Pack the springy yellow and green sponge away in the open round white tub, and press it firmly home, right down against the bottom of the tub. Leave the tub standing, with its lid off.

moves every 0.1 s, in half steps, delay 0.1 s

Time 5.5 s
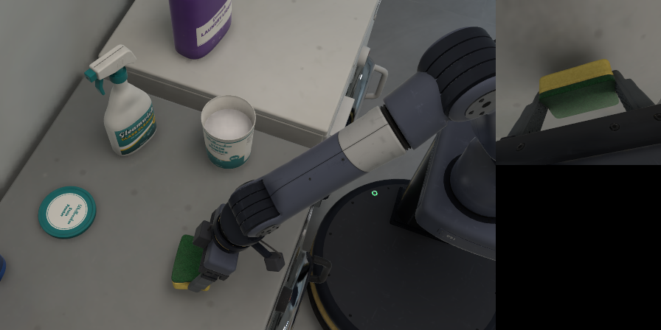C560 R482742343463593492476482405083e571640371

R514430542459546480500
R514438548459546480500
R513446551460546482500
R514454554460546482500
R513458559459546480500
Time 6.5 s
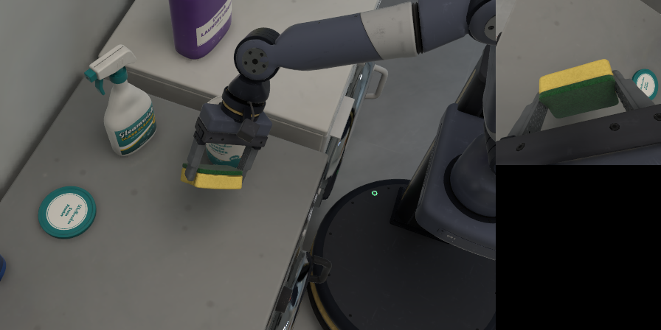C560 R488717373469581449409459491083e583632394

R513484570462544481500
R512486574460546482500
R511490577460546482500
R510494581460544482500
R512498580463540483500
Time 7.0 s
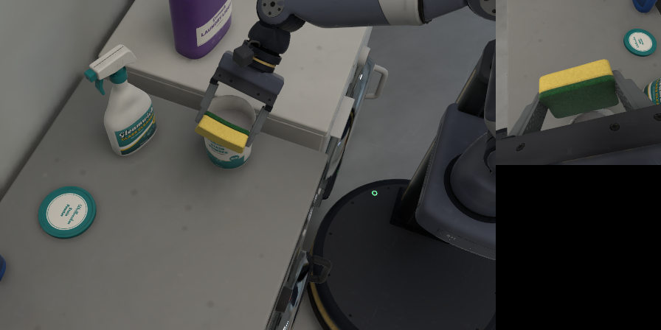C560 R491713394457565438411482542083e585632404

R510500575468536486500
R508502554480526490500
R506504536487516494500
R503502516494508496500
hold
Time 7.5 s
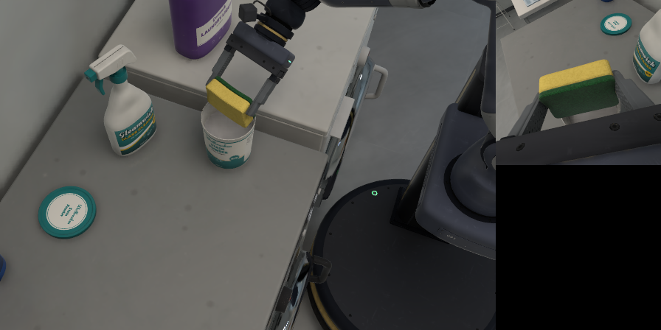C560 R493714407449558436422500563083e586633410

hold
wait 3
R501498497
R503498495
hold
hold
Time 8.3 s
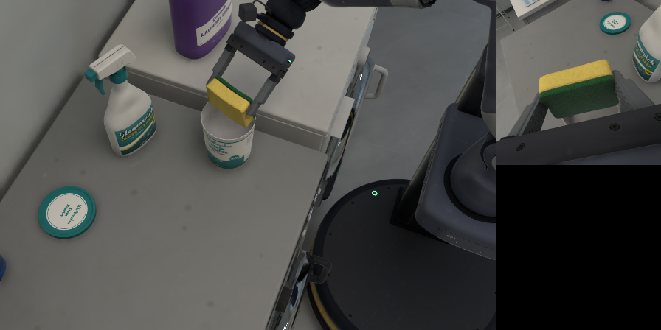C560 R493714407449558437422500563083e586633410

hold
R496508499
R493516498
R495522497
R497526499
R499528498
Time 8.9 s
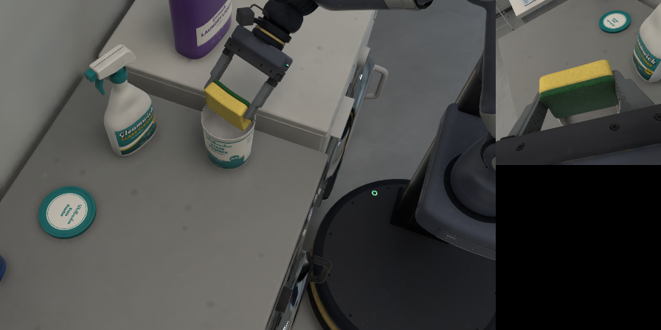C560 R492718407449558436422500563083e583634411

R501528497
R502526499
R502524499500500500527
R502514499
hold
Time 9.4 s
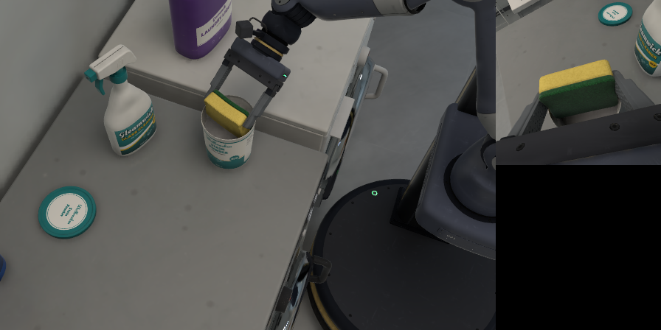C560 R492725407449558436422500563091e580636413

R500500500
hold
hold
hold
hold
R502496499504500499500
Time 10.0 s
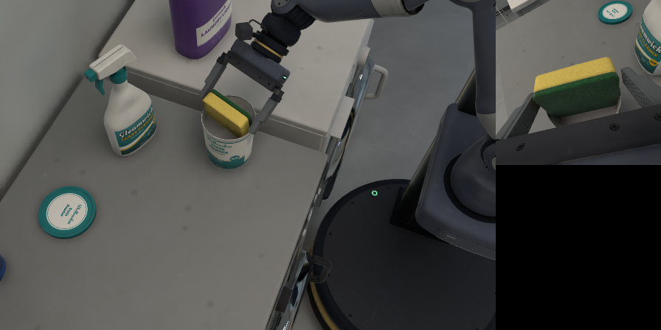C560 R492725407449558436422500563110e580636413

R503492501509500495500
R504486501516500486500
R505482503525500479500
R506480504533500474500
R506480506539500470500
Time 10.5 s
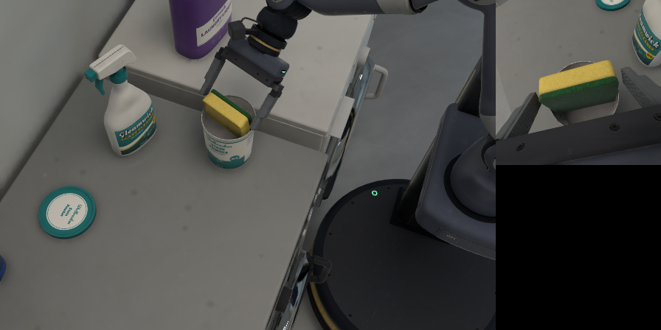C560 R493722408459576449422500562110e584633407

R506478504540500468500
R503476503540502468500
R501478502540502468500
R500478500540500468460
R497484497535500473460
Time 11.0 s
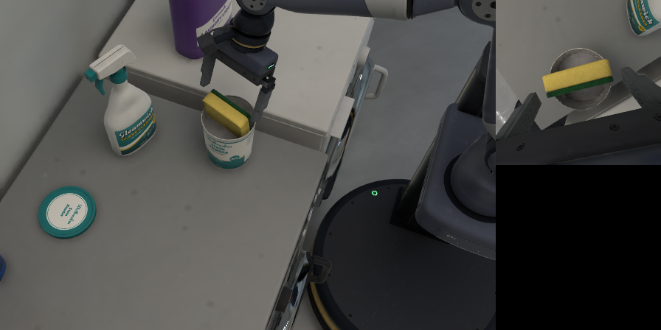C560 R493716409487598482422501563107e581633400

R496488493530500477460
R496496493520500483460
R496500495511500490460
R499502498507500496460
R501500497502500499465
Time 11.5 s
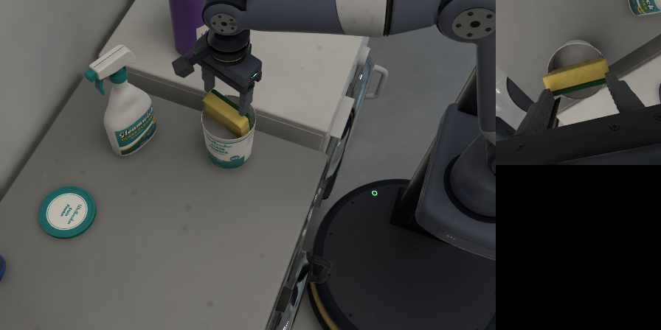C560 R492715408500600500422500563062e575636396

hold
hold
hold
R502500499
R501512497
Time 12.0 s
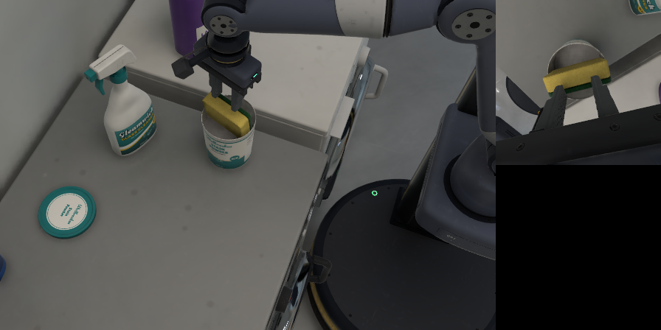C560 R492715407500600500422500563036e575636396

R501524496
R501538497
R504548501
R505558503
R506562504
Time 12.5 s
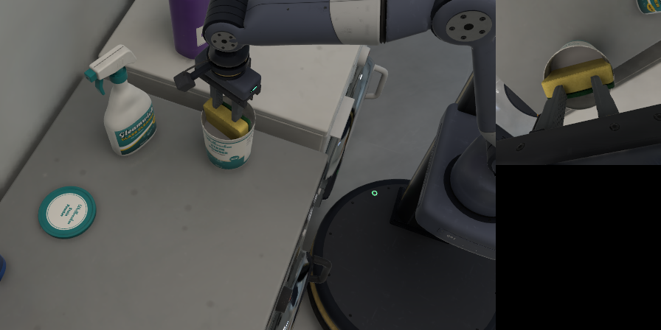C560 R493726407500600500422500563035e573638397

R504562505
R503562503
R502560499
R502556499
R500544500
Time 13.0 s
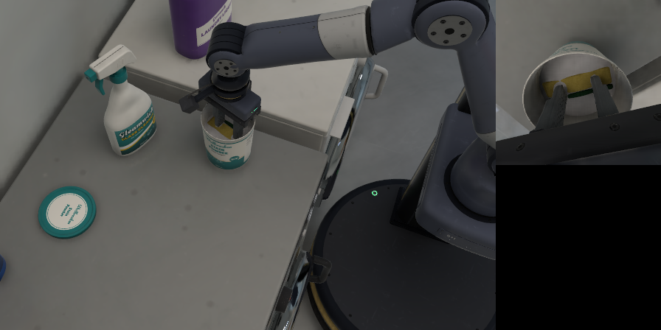C560 R493742408500600500422500563035e568641398

R502534499
R502528499
R502530499
R502532499
R502532499
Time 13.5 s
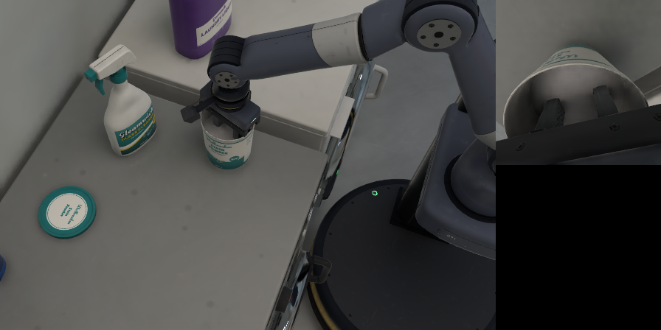C560 R493748408499600500422500563035e565643398

R501526497
hold
hold
hold
R502500499
R502480499
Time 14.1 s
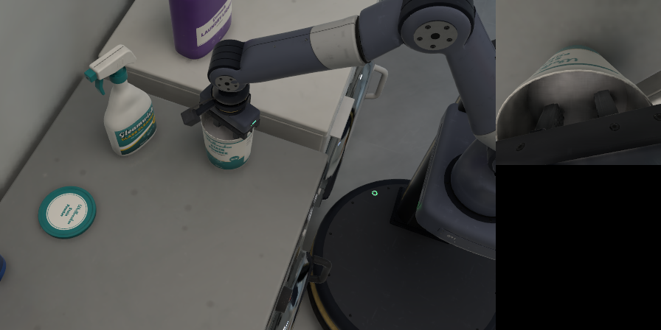C560 R493749408499600500422500563035e565644398

R502450499501500502500
R502422499502500506500
R504402499503500516500
R508398497504500524540
R526402496504500530540
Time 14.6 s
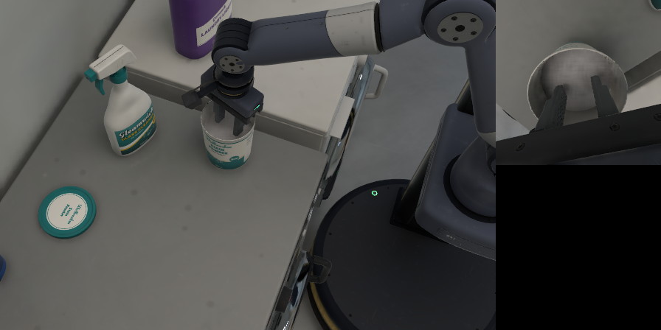C560 R493731408491600501422492563036e578634396

R546414493504500532540
R560424490504500532540
R560434490505500528540
R548452492503500522540
R530470494503500514533
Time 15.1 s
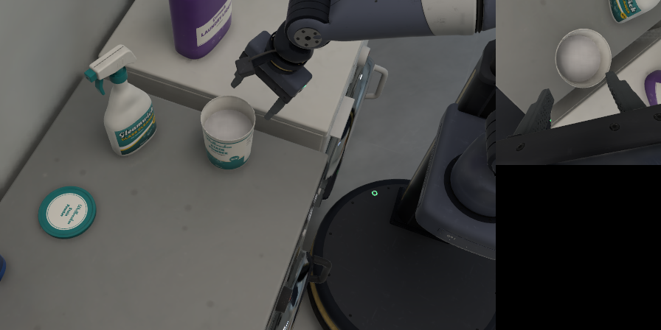C560 R506709406463593505428468562081e609623391

R512486498
hold
R500500500
hold
hold
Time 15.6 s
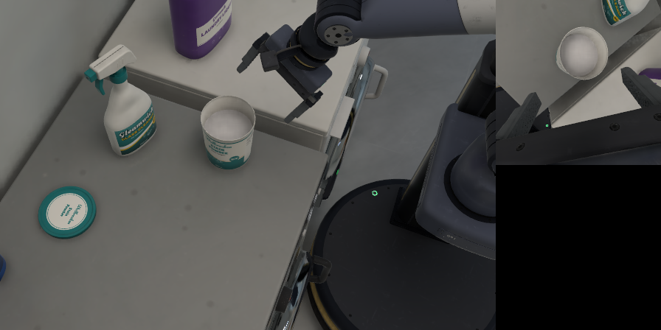C560 R509706406460591506430465562110e612623391

hold
hold
hold
hold
hold
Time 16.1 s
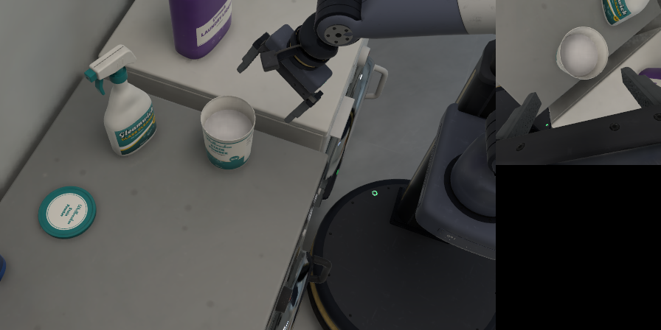C560 R509706406460591506429465562110e612623391

hold
hold
hold
hold
hold
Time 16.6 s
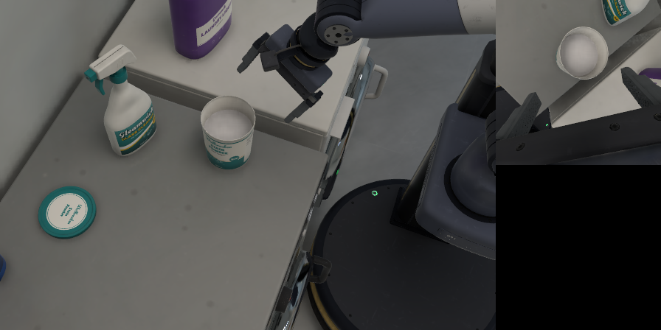C560 R509706406460591506429465562110e612623391

done
